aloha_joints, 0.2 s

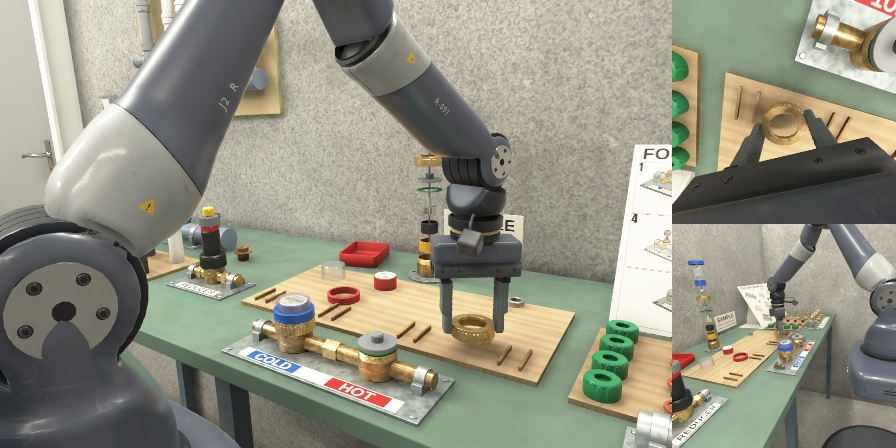R joints 19 44 83 0 52 -52, 514 -159 48, 0 0 -100, -54 84 0, 58. Torso joints 466. Base. Camera -89 -372 340, 79 57 -23, 58 -81 -4
[0.338, 0.777, 1.456, 0.000, 0.913, -0.910, 0.53, 0.466, 0.000, 0.000, 0.000]

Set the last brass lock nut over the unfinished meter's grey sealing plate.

[0.304, 0.625, 1.636, 0.001, 0.885, -0.754, 0.48, 0.466, 0.000, 0.000, 0.000]
